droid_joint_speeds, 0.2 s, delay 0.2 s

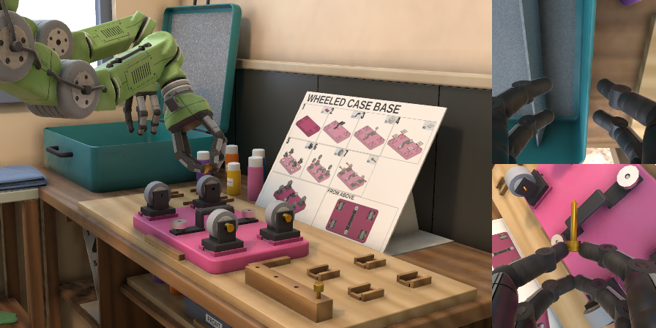R joints -32 5 49 52 87 146 4, 523 -79 146, 15 -53 -84, -71 53 -46, 8, tips 19 -12 146, 18 12 145, -18 5 144, -18 -5 143. L joints 23 35 33 34 135 127 -159, 608 425 155, 0 0 -100, -1 -100 0, 43, tips 18 30 146, 18 -29 146, -18 -29 146, -18 29 146. Torso joints 764. Base. Camera -134 -1233 404, 53 83 -19, 84 -54 0

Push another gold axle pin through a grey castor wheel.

[-0.13, 1.12, -0.61, -0.99, 0.99, -0.61, -0.30, 1.00, 0.000, 0.000, 0.000, 0.000, 0.000, 0.000, 0.000, 0.000, 0.000, 0.000, 0.000, 0.000, 0.00, -0.01, 0.07, -0.01, -0.05, 0.08, -0.05, 0.66, 0.000, 0.000, 0.000, 0.000, 0.000, 0.000, 0.000, 0.000, 0.000, 0.000, 0.000, 0.000, -0.022, 0.000, 0.000, 0.00]
